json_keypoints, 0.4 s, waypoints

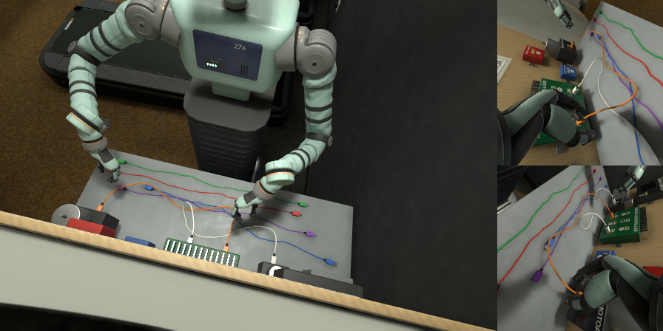R 400 -325 145, 32 -37 -87, 42 88 -22, 25, tips 13 21 105, 20 58 106, 5 58 105. L 428 154 156, 36 17 -92, -43 90 0, 25, tips 13 -20 105, 20 -58 105, 5 -58 105. Base. Camera 625 134 960, -42 -1 -91, -21 97 9
{"right": {"points": [361.6, -280.1, 249.4, 391.0, -344.7, 150.1, 410.0, -304.9, 140.1], "thumb": [12.6, 20.5, 104.9], "index": [19.7, 58.3, 105.7], "middle": [5.4, 58.1, 105.4]}, "left": {"points": [384.7, 133.7, 266.2, 418.4, 174.7, 156.2, 437.9, 133.8, 156.3], "thumb": [12.6, -20.2, 104.6], "index": [19.9, -58.1, 105.4], "middle": [5.2, -58.0, 105.2]}, "base": [0.0, 0.0, 0.000]}

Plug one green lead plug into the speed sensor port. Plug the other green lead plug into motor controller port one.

{"right": {"points": [320.4, -287.4, 245.5, 328.0, -355.2, 144.2, 362.9, -327.0, 138.1], "thumb": [12.4, 20.6, 104.9], "index": [19.7, 58.4, 105.7], "middle": [5.5, 58.1, 105.4]}, "left": {"points": [329.0, 201.5, 254.9, 343.0, 255.5, 146.3, 378.1, 226.9, 146.0], "thumb": [12.4, -20.3, 104.6], "index": [19.3, -58.2, 105.2], "middle": [4.7, -58.0, 105.2]}, "base": [0.2, 0.0, 0.000]}
